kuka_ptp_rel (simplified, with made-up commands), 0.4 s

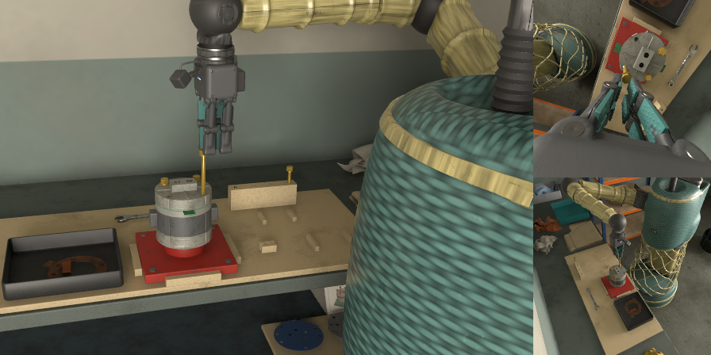R joints 114 37 85 117 111 90 11, 592 -39 253, 0 0 -100, 93 -36 0, 12. Torso joints 552. Base. Camera -247 658 642, 66 -65 -38, -69 -72 3

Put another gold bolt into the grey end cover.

PTP_REL {A1 -1.98, A2 0.01, A3 -1.53, A4 1.26, A5 -2.67, A6 -2.02, A7 0.76}
GRIP(0.0)
